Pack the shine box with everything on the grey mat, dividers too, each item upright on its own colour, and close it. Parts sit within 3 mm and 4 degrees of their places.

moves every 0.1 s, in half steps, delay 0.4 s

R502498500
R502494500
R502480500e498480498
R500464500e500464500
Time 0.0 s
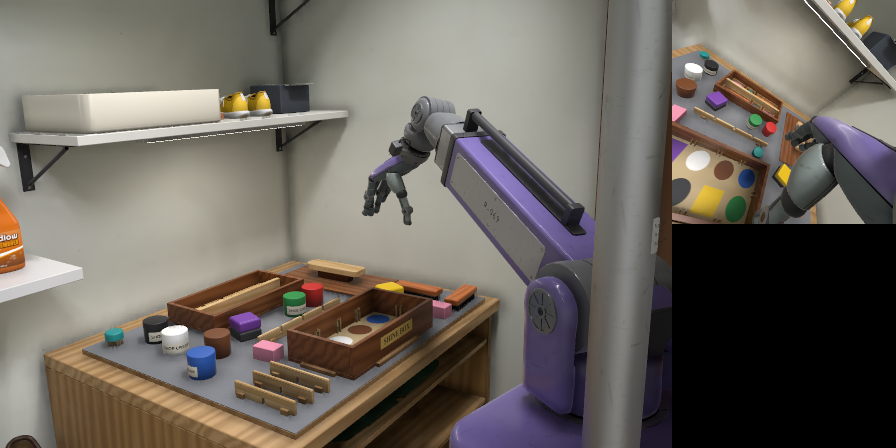C513 R525570562500600500434500575093t515490622i521603619m504605623r487605619l472601598e554530521

R500450500e500450500
R502444500e500446500
R502446498e500448500
R502452498e500454500
R500458500e500458500
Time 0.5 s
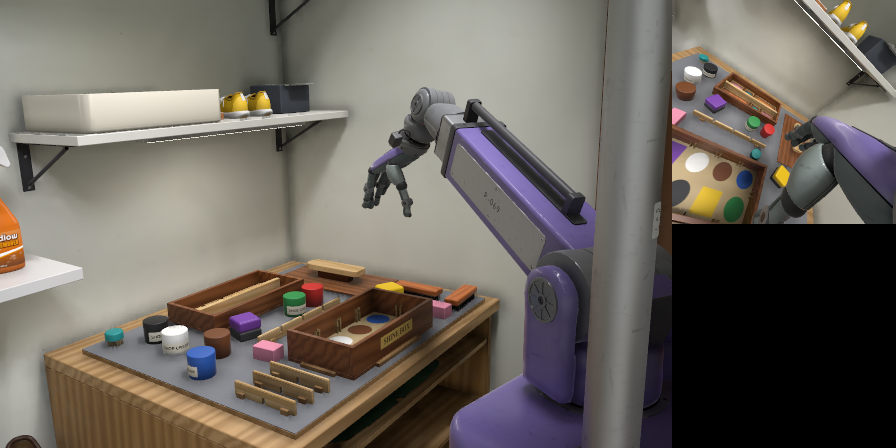C513 R525563562500600500434500575093t515490622i521603619m504605623r487605619l472601598e554523522

R502472500e500470500
hold
hold
hold
R500496500
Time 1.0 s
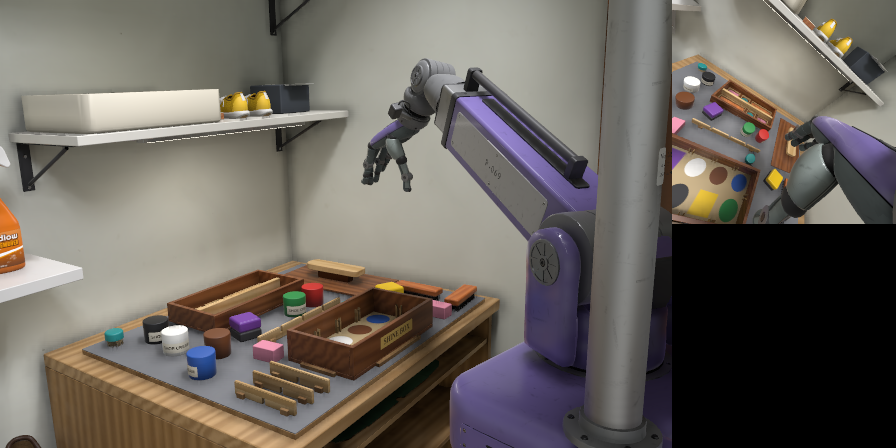C513 R525552562500600500434500575093t515490622i521603619m504605623r487605619l472601598e554512522

hold
hold
hold
Ri501500500r500490503l500497501
Ri502500500m501500500r500466500l501481506
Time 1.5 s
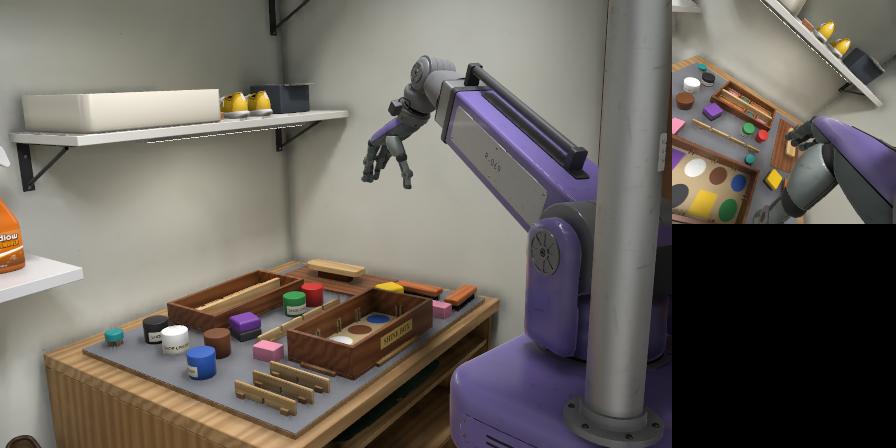C513 R525551562500600500434500575093t515490622i521603619m504605623r487605619l472601598e554511521

Rm502500500r502438482l505453501
Rm502500500r503441465l509439479
Ri501500500r504460459l509452470
Rr503485473l507476472
Rl503493486
Rt500501500m500499500r500499495l502498493
R494506500t500504500i500497501m500496500
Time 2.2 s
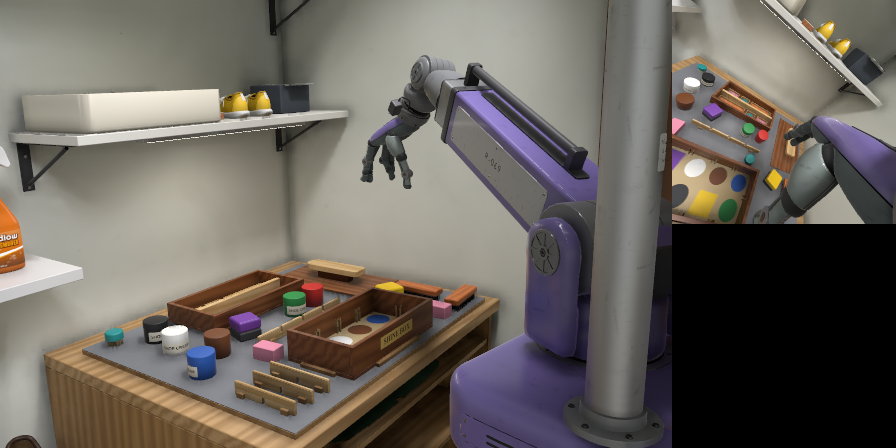C513 R525551562500600500434500575093t515490622i523603619m506605623r490540599l477546594e554511521

R484518503500498500500t500508500i500494502m500492500
R468538503500496500500t500510500i500491503m500490500
R452556506500494500500t500511500i500492502m500489500
R440570506500494500500t500511500i500491502m500489500
R432578507500492500500t500511500i500491501m500489500
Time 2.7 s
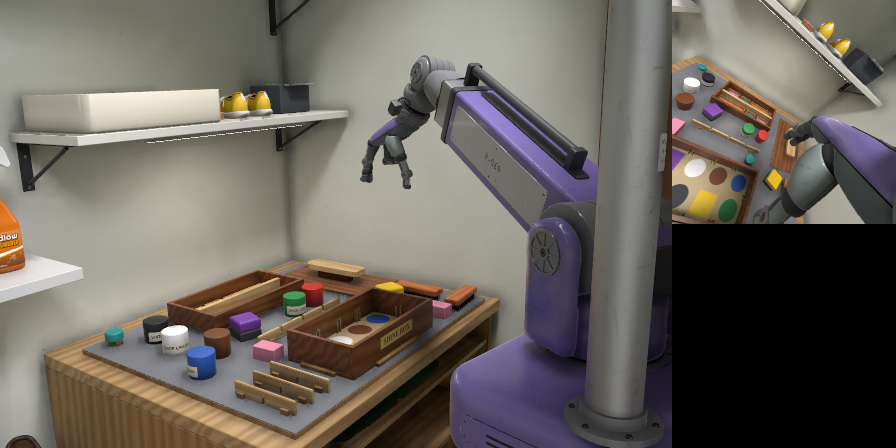C513 R524552562500600500434500575093t515493622i524602620m506603623r491532579l481532571e553513522

R430582507500490502500t500510500i500490501m500489500
R430582509500490502500t500507500i500489500m500489500
R430582509502490502500t500506500i500489500m500489500
R430582509502490502500t500505500i500489500m500488500
R428582507500490502500t500505500i500489500m500488500
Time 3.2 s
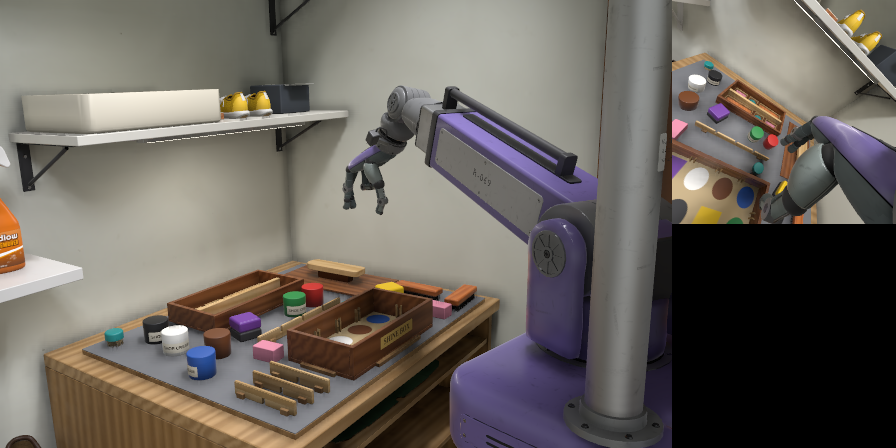C513 R510569564501600500430501571063t515509622i524588623m506586623r491532578l481532571e541527525

R428582507500490500500t500506500i500489500m500495500
R430582507500490500500t500507500i500495500m500495500
R430584507500490502500t500508500i500495500
R438574509500492502500t500509500
R448560506t500505500
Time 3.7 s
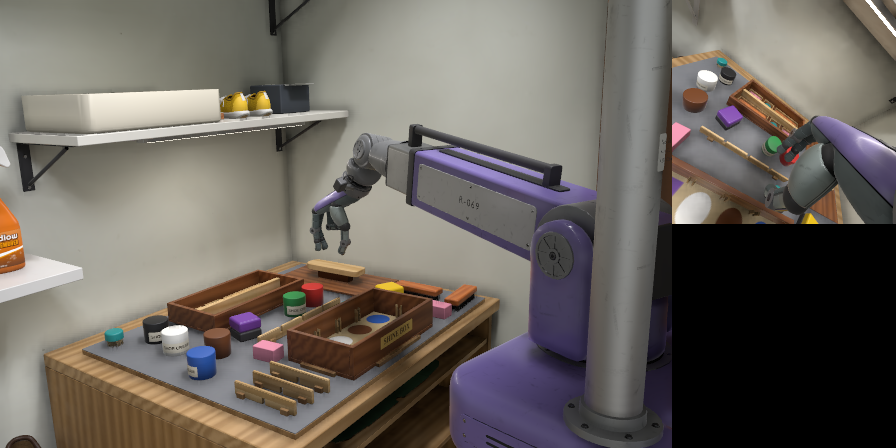C513 R492590566500600500424500565037t515518622i524571623m506568623r491532578l481532571e527544530

R468538503t500501500m500499500
R488514500502498502500t500502500i500501500m501500500
Ri500501500
Ri499500500
R502498500i500499500
